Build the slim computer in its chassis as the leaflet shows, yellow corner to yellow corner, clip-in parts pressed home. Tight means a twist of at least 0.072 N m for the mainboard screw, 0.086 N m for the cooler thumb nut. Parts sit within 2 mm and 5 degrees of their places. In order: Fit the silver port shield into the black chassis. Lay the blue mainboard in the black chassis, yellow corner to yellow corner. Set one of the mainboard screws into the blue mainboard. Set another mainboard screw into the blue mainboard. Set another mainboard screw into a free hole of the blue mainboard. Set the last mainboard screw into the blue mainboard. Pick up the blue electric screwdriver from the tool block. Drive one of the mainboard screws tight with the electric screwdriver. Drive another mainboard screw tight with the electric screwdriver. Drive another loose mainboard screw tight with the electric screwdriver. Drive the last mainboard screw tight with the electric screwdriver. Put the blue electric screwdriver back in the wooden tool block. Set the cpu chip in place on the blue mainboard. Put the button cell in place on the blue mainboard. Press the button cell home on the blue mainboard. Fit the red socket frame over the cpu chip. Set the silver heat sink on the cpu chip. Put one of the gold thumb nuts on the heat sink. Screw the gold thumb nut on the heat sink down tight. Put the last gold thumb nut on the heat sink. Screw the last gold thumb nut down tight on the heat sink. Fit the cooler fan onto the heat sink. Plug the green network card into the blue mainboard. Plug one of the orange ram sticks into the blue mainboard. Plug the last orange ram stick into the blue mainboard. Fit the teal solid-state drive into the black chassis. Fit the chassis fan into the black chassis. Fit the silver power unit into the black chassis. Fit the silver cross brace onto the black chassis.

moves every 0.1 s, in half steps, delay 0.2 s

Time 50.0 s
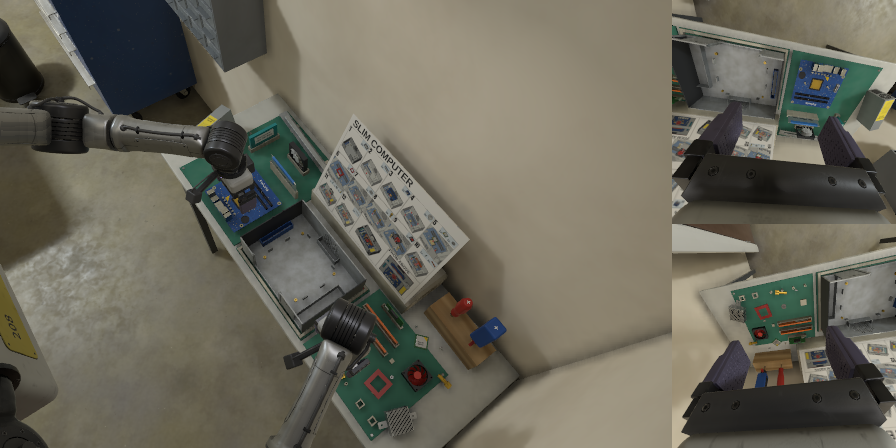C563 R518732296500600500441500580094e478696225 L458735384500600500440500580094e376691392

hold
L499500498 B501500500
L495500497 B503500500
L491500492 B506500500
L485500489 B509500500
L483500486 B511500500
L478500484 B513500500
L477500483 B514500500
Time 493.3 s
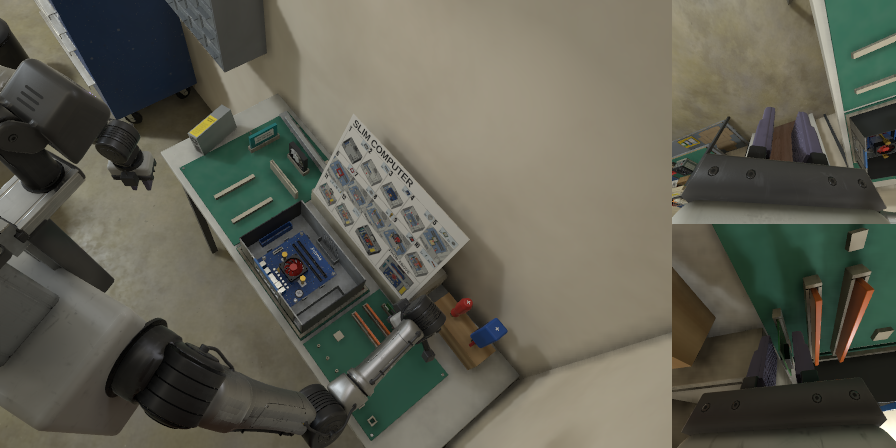C563 R563802330486597520418500442023e509764267 L392765405501600500600499503024e319683416

hold
hold
R500496500
R500472500
R499444498
R499412498
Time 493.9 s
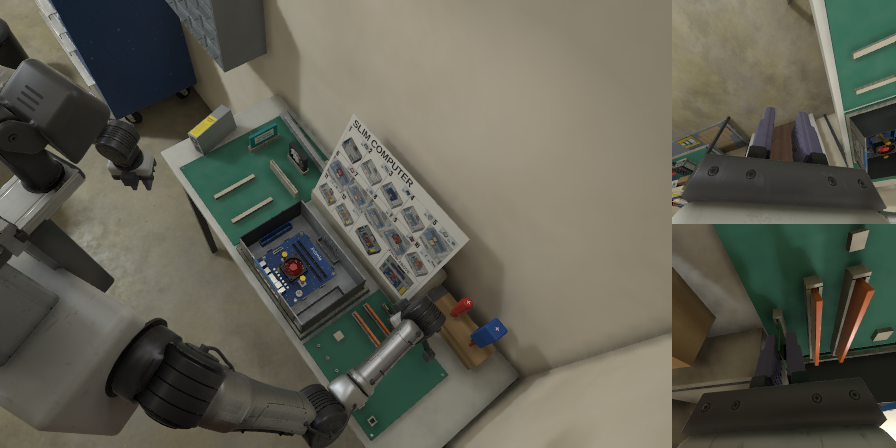C563 R563802330486597520419500442010e509763267 L392765405501600500600499503024e319683416

R494396502500496500500e543464473
R476396518499484498500e559444462
R451410532497472497500e563436466
R424444550497458497500e554442482
R406474560496448495500e547448499
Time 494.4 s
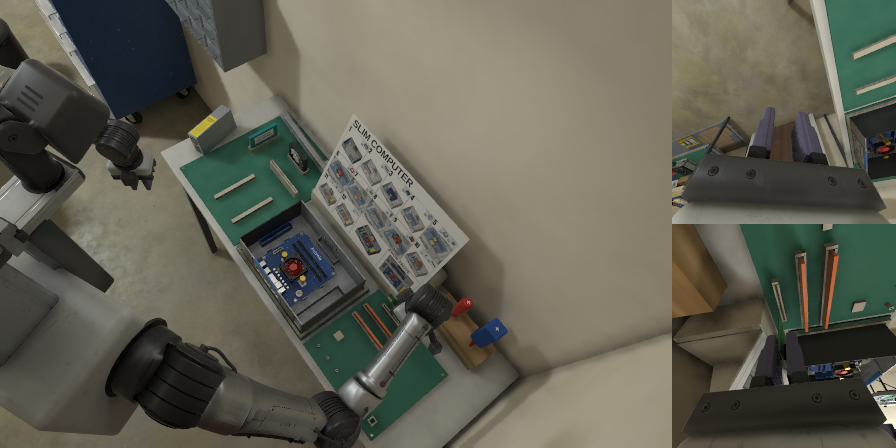C563 R561781331487597518421501439010e517756261 L392765405501600500600499503024e319683416

R400494565496442495500e541452517
R400500565497442497500e530470538
R400500565499442498500e519484555
R398500565498442501500e512492566
R400500565498442501500e509488574
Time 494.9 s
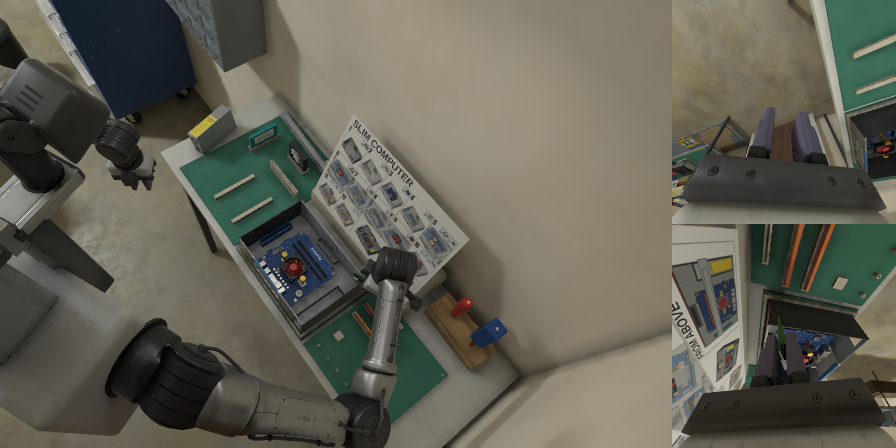C563 R539773346485599508455501411010e528744263 L393765405501600500600499503024e320683416

R402502564498442501500e507486581
R402500564498442501500e500490588
R402500564498444504500e492492594
R400500565497444505500e487488598
R403500566498444507500e486478600
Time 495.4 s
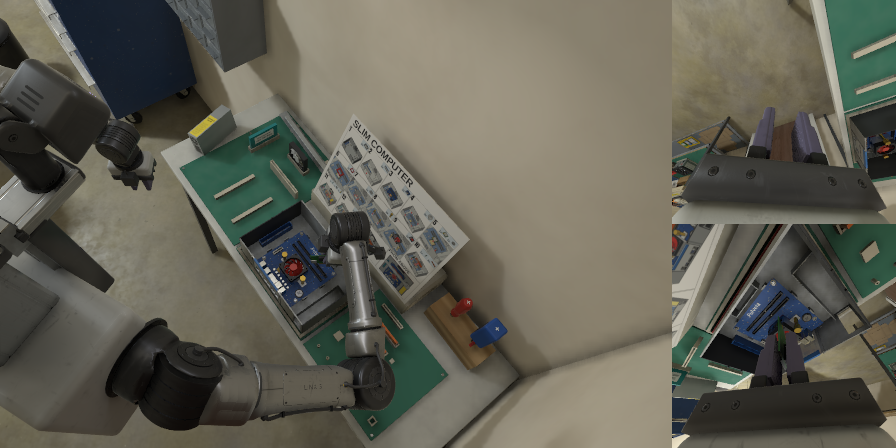C563 R515773360483599499501499400010e530741283 L392765405501600500600499503024e320683416

R406500563499446508500e475486596
R412502558499450508500
R435512541500464506500
R464522523500478503500
R488530508
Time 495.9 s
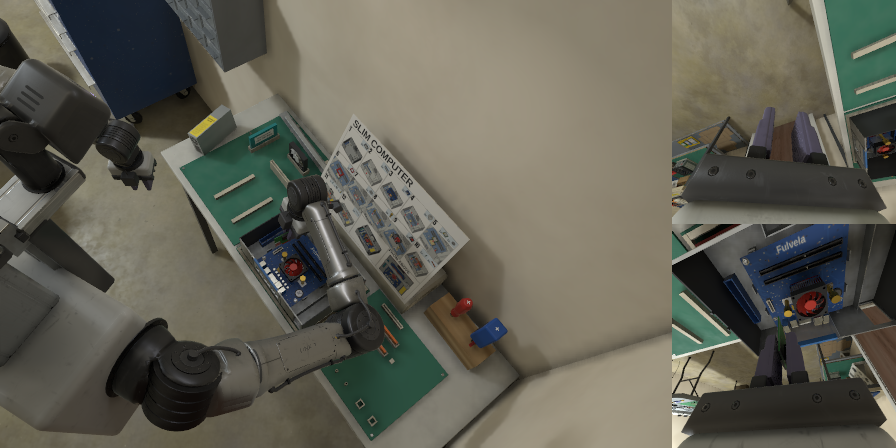C563 R488773379481597487553499415010e524738308 L393765405501600500600499503024e320683416

R498536501
R500544500
R500546500
R500530500
hold
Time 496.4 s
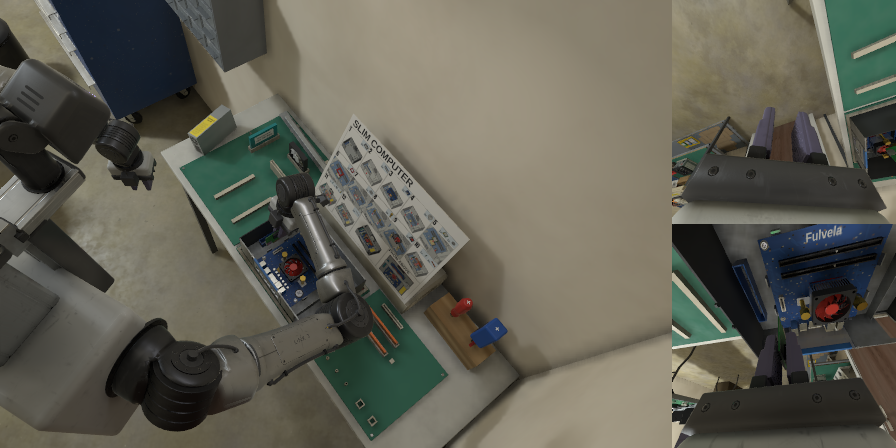C563 R483782382481597485561500421010e520741312 L392765405501600500600499503024e319683416

hold
R500500500
hold
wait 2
R500512500
R500526500
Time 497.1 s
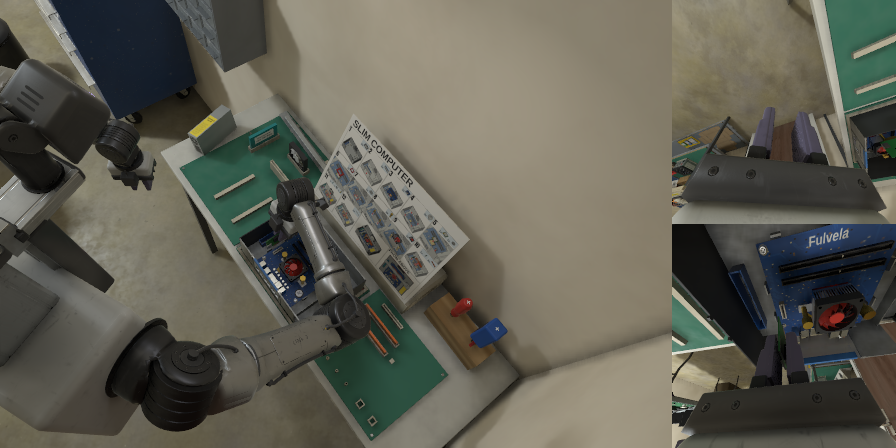C563 R483786382481597485561500420010e519743312 L392765405501600500600499503024e319683416

R499534498
R500534500
R500532500
R500530500
R500526500
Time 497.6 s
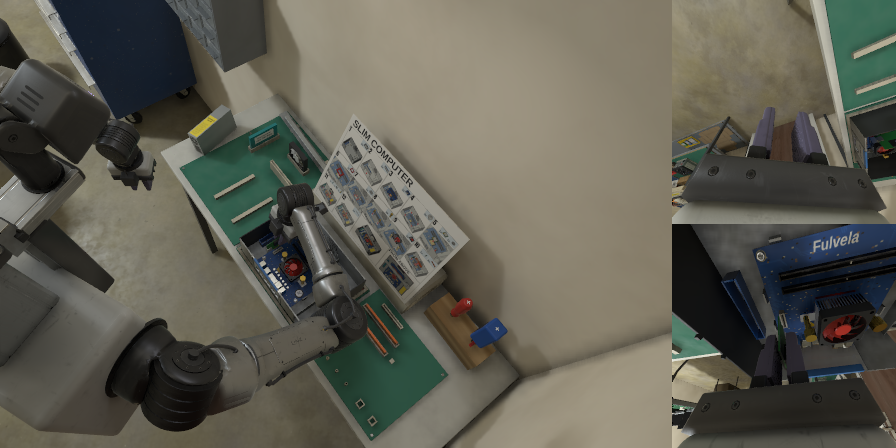C563 R483793382481597485561500421010e518745311 L392765405501600500600499503024e319683416

R500520500
R500516500
R500512500
R498506501
hold
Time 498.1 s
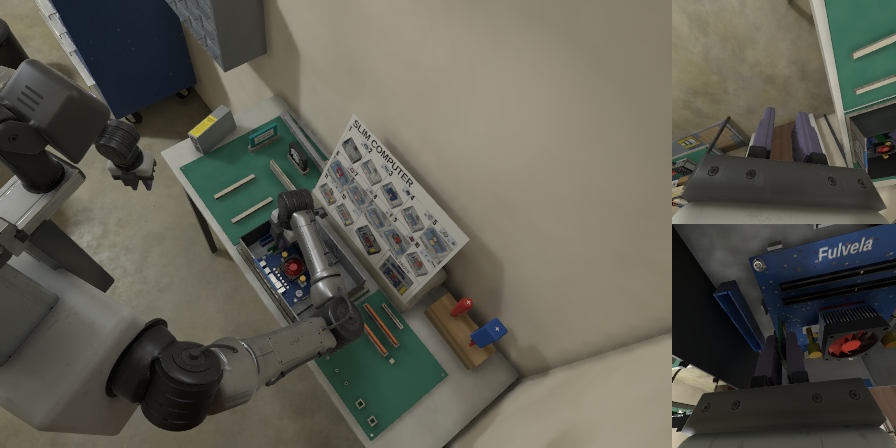C563 R483798382481597485561500421010e516747311 L392765405501600500600499503024e319683416

hold
R498510501
R498516501
R498520501
R497526500
R497530500
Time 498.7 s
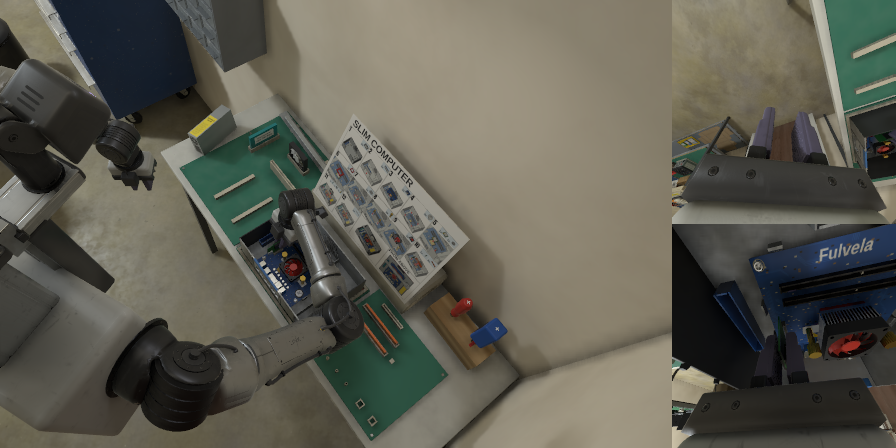C563 R483798382480597484561499421010e516747311 L393765405501600500600499503024e319683416

R497534500
hold
R497532500505502496500
hold
hold
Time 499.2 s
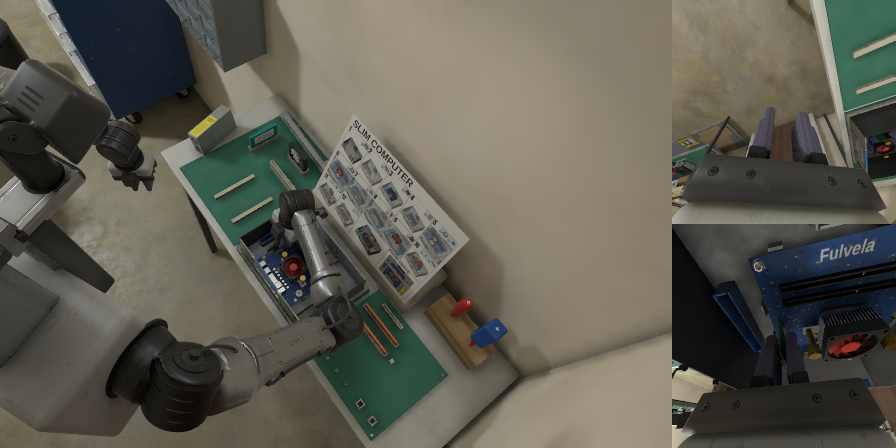C563 R483799382480597484561500421010e516747311 L393765404501600500600499503024e320683416

R497524500
R497516500
R497506500
R498498501
hold
hold
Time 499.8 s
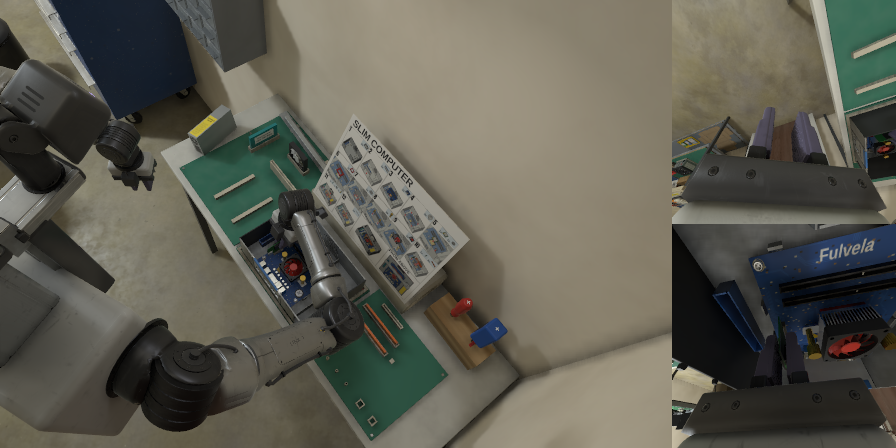C563 R483798382480597485561500421010e516747311 L393765404501600500600499503024e319683416

hold
R498498501502502499510
R498498501502502499504
hold
hold
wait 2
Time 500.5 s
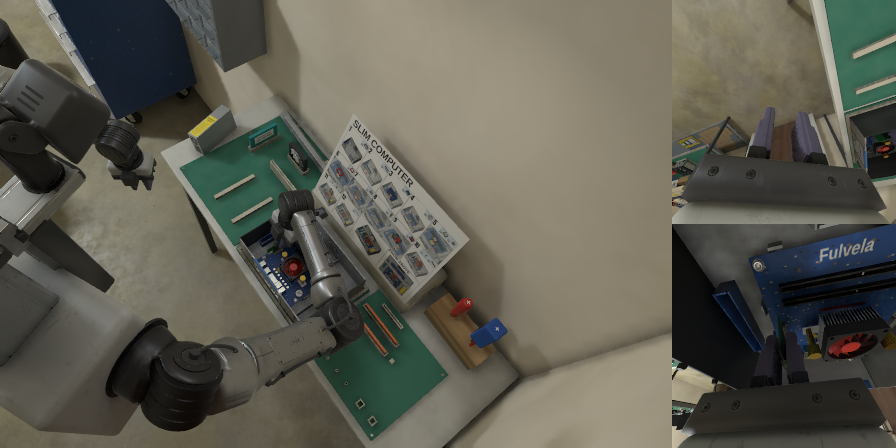C563 R483798382480597485561500421013e516747311 L392765405501600500600499503024e319683416

hold
hold
R500496500
R500480500
R502464499
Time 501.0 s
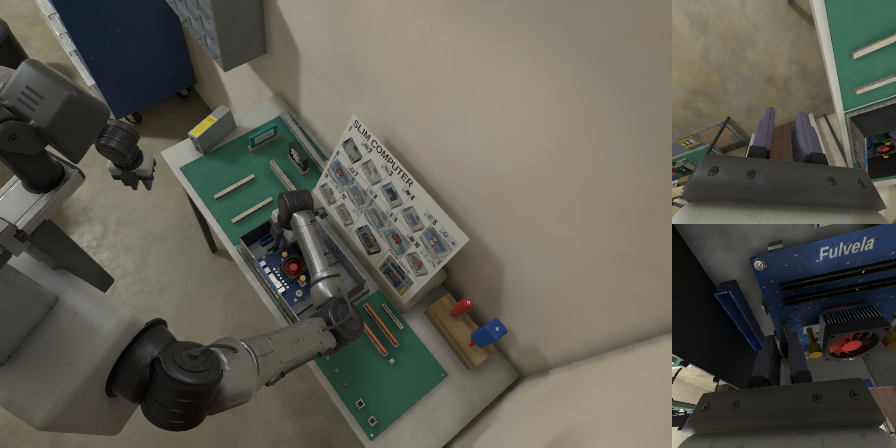C563 R483798382481597486560500420014e516747311 L392765405501600500600499503024e319683416

R503458500498498501500
R502462499
R500476500
hold
hold
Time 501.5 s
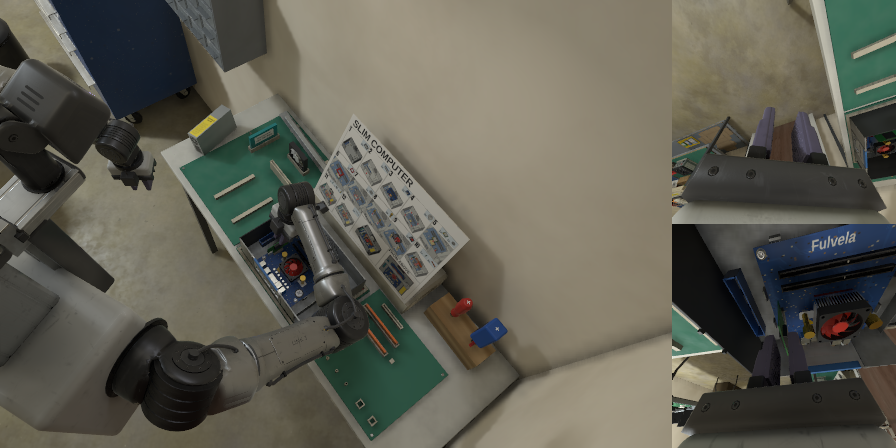C563 R483789381480597485561500421014e518744311 L392765405501600500600499503024e319683416

hold
Re508488503
Re522466510
Re530450513
Re531442518
Re528440520
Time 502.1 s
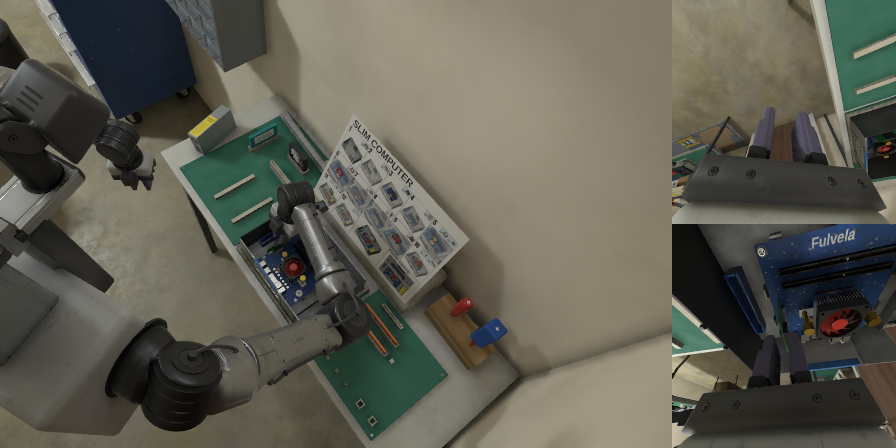C563 R483789382480597485561500421014e521741312 L392765405501600500600499503024e319683416

Re524440522
Re520442523
Re515440524
Re513440524
Re508440527
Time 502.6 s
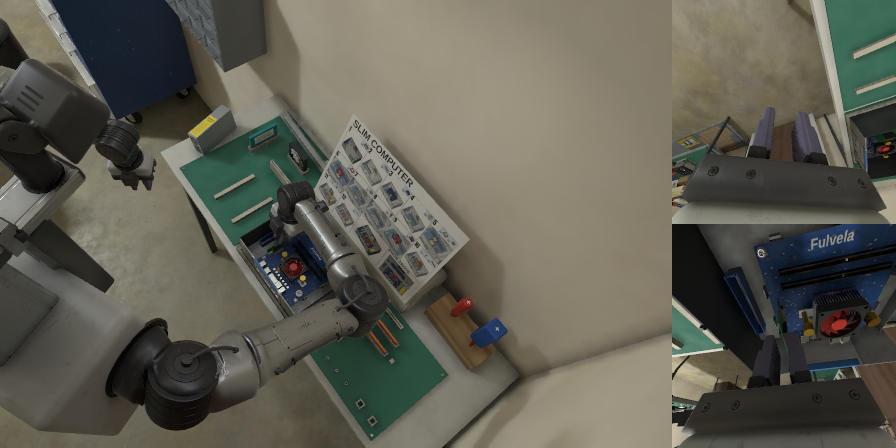C563 R483789382481597485561500421014e527725317 L392765405501600500600499503024e319683416

Re504440529
Re499440530
Re497440530
Re494442529
Re489446530
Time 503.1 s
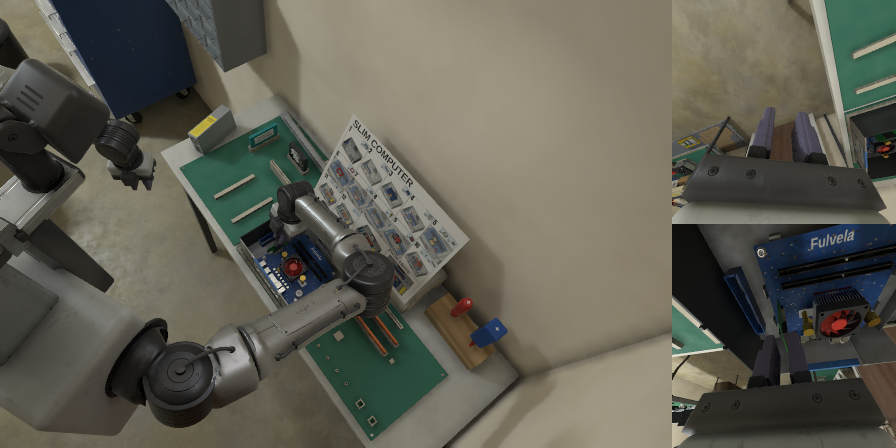C563 R483789382480597485561500421014e529710324 L392765405501600500600499503024e319683416

hold
hold
hold
hold
hold
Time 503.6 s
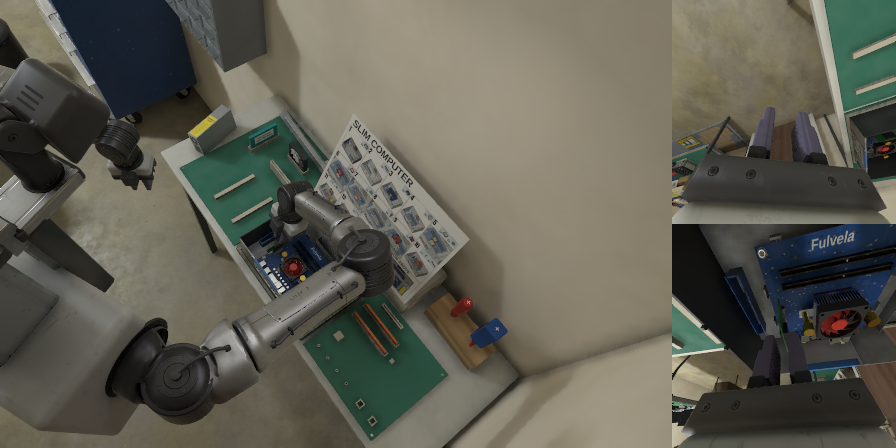C563 R483789382480597485561500421014e528700330 L392765405501600500600499503024e320683416

R518490481502512499536
R537482460503524497500
R561472439503536497500e555466420
R572466427504544499500e559462401
R578466422504548499500e558460386
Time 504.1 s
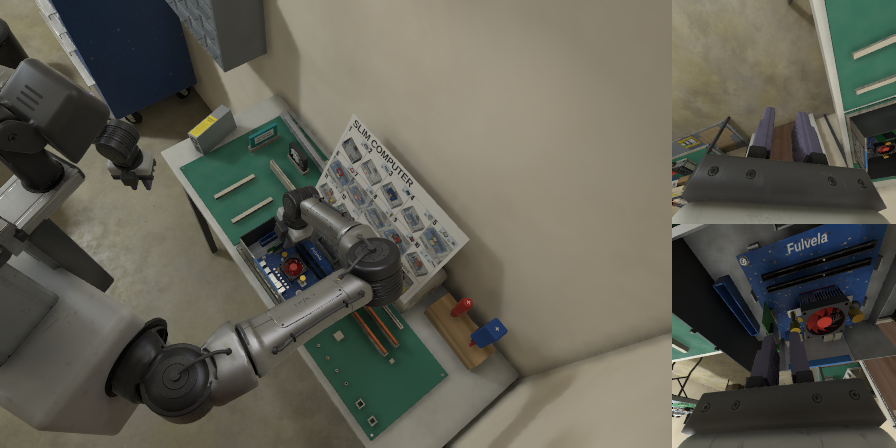C563 R488786376480597489552501415021e531698325 L392765405501600500600499503024e319683416

R579472418503550500500e550478374
R579482418502554499500e541502364
R582492415500558497500e531504362
R584502414499560496500e519500372
R584508417498560494500e509496386
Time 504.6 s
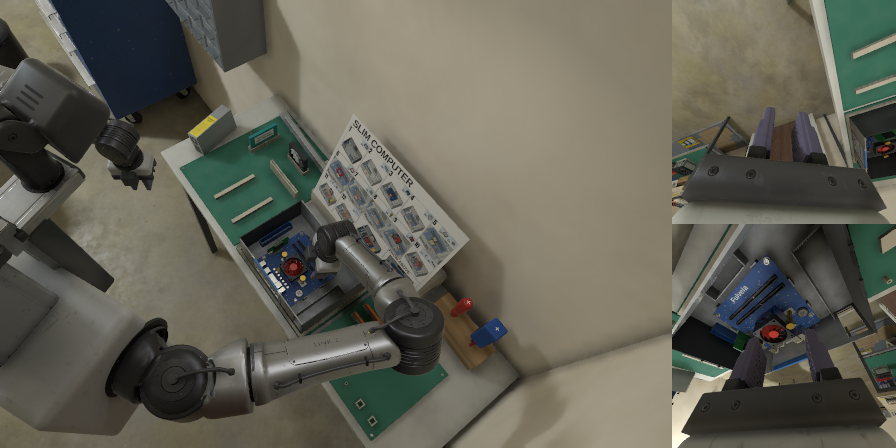C563 R509779356479598502508503400050e545691294 L392765405501600500600499503024e319683416

R582518418495560494500e500508397
R579528418493558492500e494520405
R581540416491556492500e491518420
R579546418488554489500e491512441
R578550422487552488500e493506458
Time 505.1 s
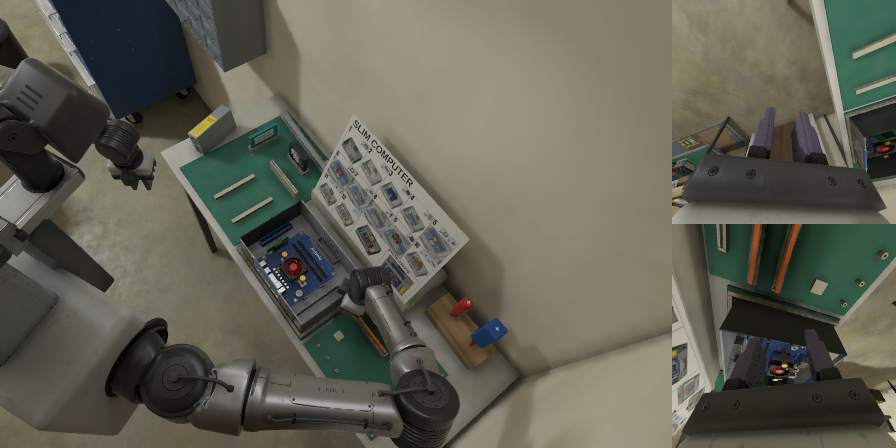C563 R531784333487599508456501410050e547693264 L392765405501600500600499503024e319683416

R572550427488550486500e495504473
R558542439491540489500e496504480
R543530455493528492500e496508483
R524516476496514495500
hold
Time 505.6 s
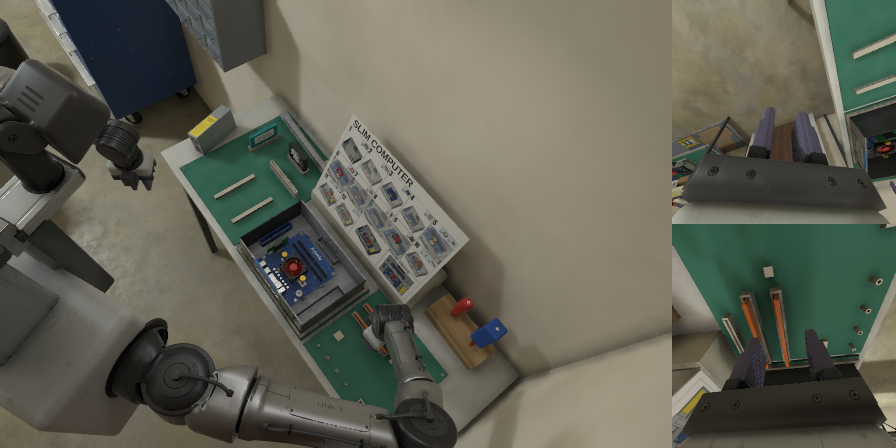C563 R549796315498600501423499437050e545695253 L392765405501600500600499503024e319683416

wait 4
R500500500
hold
hold
R500500500500502500468
hold
hold
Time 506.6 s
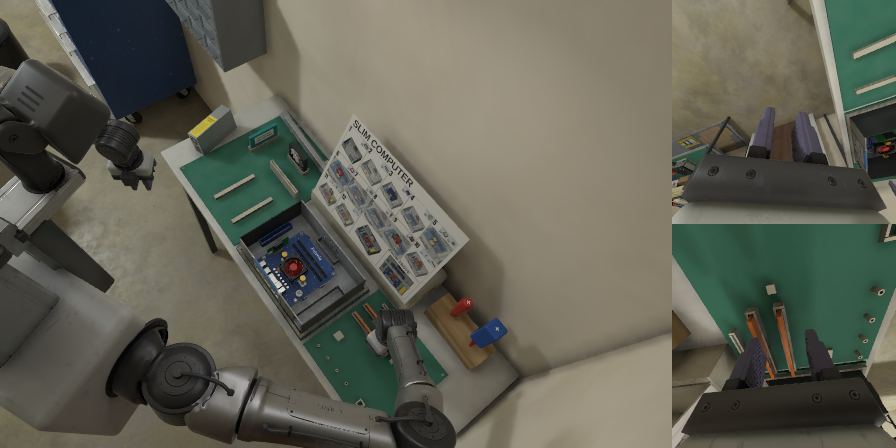C563 R551797313500600500420500440050e545696252 L392765405501600500600499503024e319683416

hold
hold
hold
hold
hold
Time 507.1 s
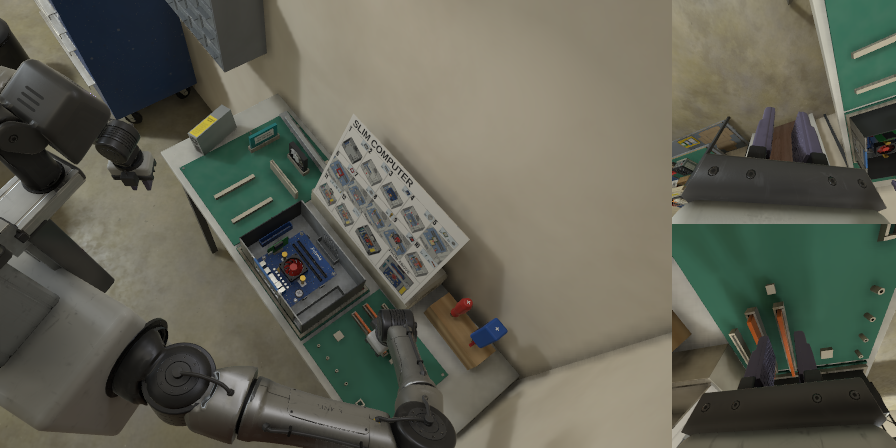C563 R551797313500600500420500440022e545696252 L392765405501600500600499503024e319683416

R495504507
R488510516
R481516527
R478518530
R480520528499498498500
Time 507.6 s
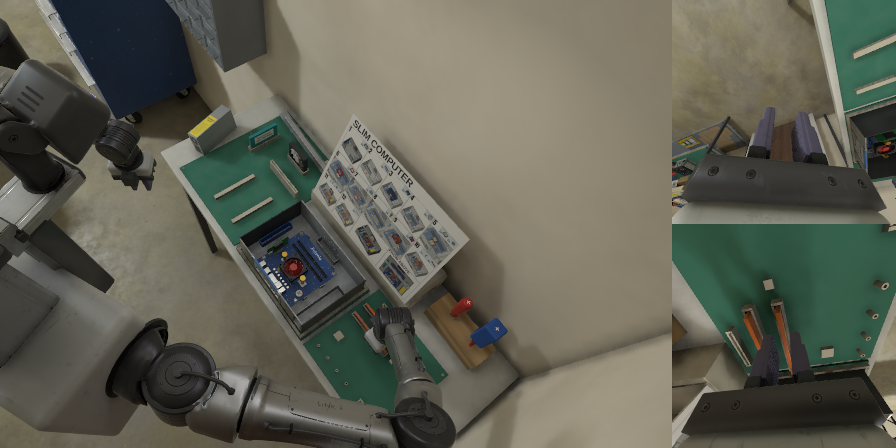C563 R549798315500600500420500440018e545697254 L392765405501600500600499503024e319683416

R483520523
R489520518
R494520508
R497520503
R500520500
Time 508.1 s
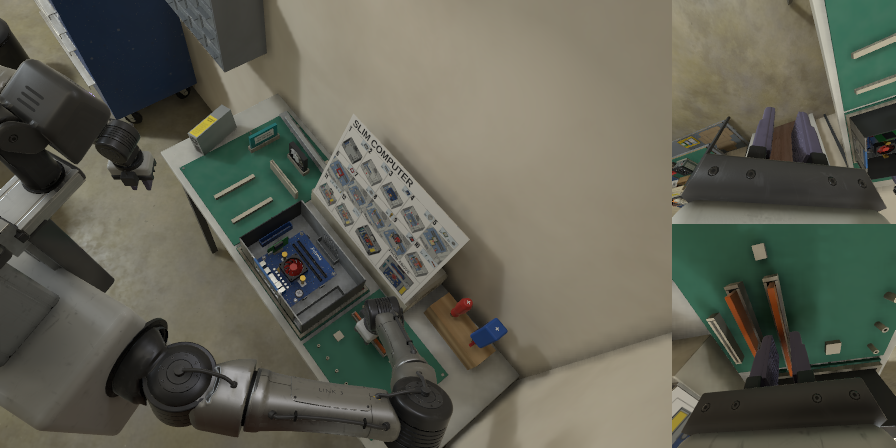C563 R545803321500600499420500440018e546700262 L392765405501600500600499503024e319683416

R500516500
hold
hold
hold
R500500500500500500482
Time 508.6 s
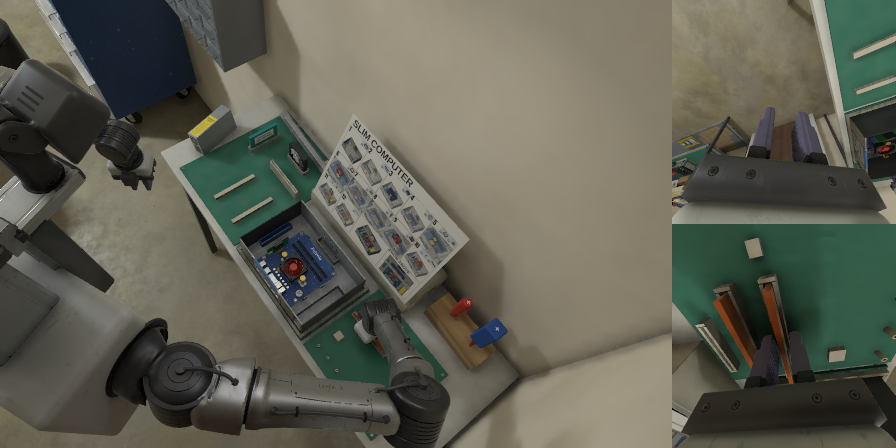C563 R544807321500600499420500440018e546702265 L392765405501600500600499503024e319683416

hold
R500500500
hold
hold
hold
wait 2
